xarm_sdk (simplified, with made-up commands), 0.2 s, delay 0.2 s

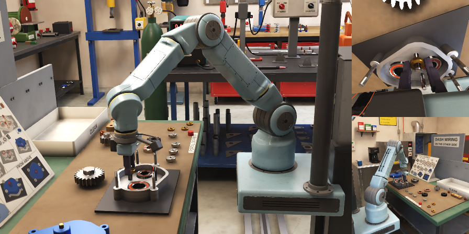R 489 344 69, 1 0 -100, -8 -100 -1, 26. Base. Camera 208 1418 563, 13 -95 -30, -99 -12 -3
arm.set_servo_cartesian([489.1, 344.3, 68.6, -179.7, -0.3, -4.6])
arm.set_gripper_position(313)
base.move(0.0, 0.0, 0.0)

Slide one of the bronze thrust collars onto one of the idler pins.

arm.set_servo_cartesian([488.3, 344.4, 58.5, -179.7, -0.4, -4.5])
arm.set_gripper_position(0)
base.move(0.0, 0.2, 0.0)
